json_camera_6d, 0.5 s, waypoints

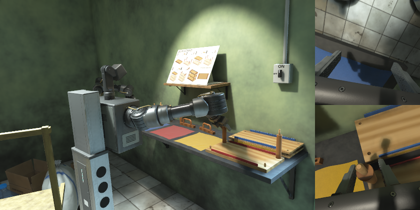R 440 149 1456, 64 58 50, 53 13 -83, 47. L -220 151 1980, 6 98 19, -71 -9 70, 110. Base. Camera 1368, -6 -98 -19
{"right": {"position": [0.440, 0.149, 1.456], "rotation": [0.553, -0.802, 0.226, 0.534, 0.134, -0.835], "gripper": 0.047}, "left": {"position": [-0.220, 0.151, 1.980], "rotation": [-0.701, 0.178, -0.691, -0.711, -0.092, 0.697], "gripper": 0.110}, "base": [0.000, 0.000, 0.000]}

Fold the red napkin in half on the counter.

{"right": {"position": [0.436, 0.146, 1.454], "rotation": [0.553, -0.801, 0.227, 0.534, 0.133, -0.835], "gripper": 0.050}, "left": {"position": [-0.217, 0.149, 1.979], "rotation": [-0.748, 0.179, -0.639, -0.661, -0.109, 0.743], "gripper": 0.105}, "base": [0.000, 0.000, 0.000]}
